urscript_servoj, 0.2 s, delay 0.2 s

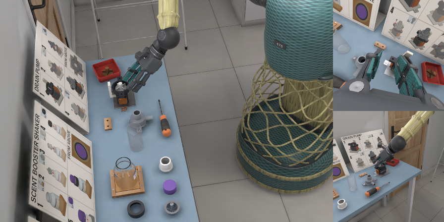R joints 146 25 25 115 -106 -48 -72, 807 -240 140, 65 -27 -72, -38 -92 0, 43. Torso joints 486. Camera 1584 915 1433, -43 -53 -73, -73 68 -6
servoj([2.5553, 0.4350, 0.4449, 2.0155, -1.8518, -0.8326, -1.2551])
rq_move(158)
set_torso([0.486])

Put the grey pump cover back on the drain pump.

servoj([2.4715, 0.3104, 0.5254, 1.9715, -1.8326, -0.8691, -1.1509])
rq_move(54)
